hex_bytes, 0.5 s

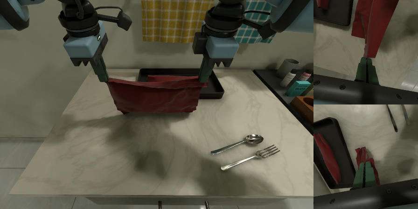R 128 207 316, 0 99 13, -1 13 -99, 2. L -149 208 320, 0 99 13, -1 13 -99, 2. Base. Head 0 45. Camera 1204, 0 71 71, 100 0 0

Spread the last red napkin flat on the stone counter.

806B66A897508087F6F3D7FAB69A8A7647ED7F2F3B800800800800800
